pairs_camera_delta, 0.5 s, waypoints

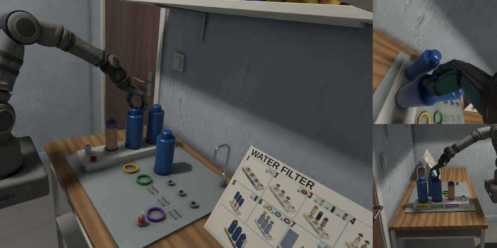R -217 -63 1076, -12 91 39, 96 1 27, 18, tips 27 31 101, 20 59 105, 5 64 105. Base. Camera 608, 12 -91 -39

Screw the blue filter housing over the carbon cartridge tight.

position x=-1 y=+3 z=-6 rotation rx=-0.3 ry=+0.0 rz=+0.2 grip=+36 thumb thumb_x=-15 thumb_y=-25 thumb_z=+3 index index_x=+0 index_y=+13 index_z=+1 middle middle_x=+0 middle_y=+8 middle_z=+0 | base forward=+0 left=+0 turn_left=+0.0
